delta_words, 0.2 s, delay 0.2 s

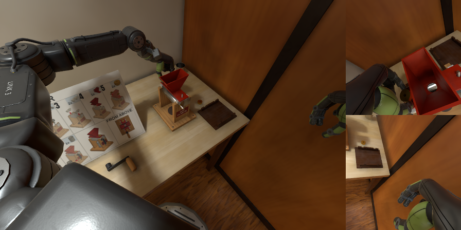R 390 329 217, -2 98 -18, 18 18 97, 28, tips 15 25 124, 24 68 125, 7 69 125, -10 40 66, -21 39 59. L -29 430 548, 6 100 -7, -76 0 -65, 14, tips 15 -27 124, 15 -67 125, 7 -45 65, -10 -42 57, -21 -40 52. Base. Head 25 52. Camera 1420, 0 79 61, 100 0 0

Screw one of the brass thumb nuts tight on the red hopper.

R right 0 open 1t500500500m500500500r500500499l500500500 L left 1 down 1 away 1 tipnear 3 cw 6 tipright 2 close 1t500500500i500501500m500500500r500500500l500500500 B500500500
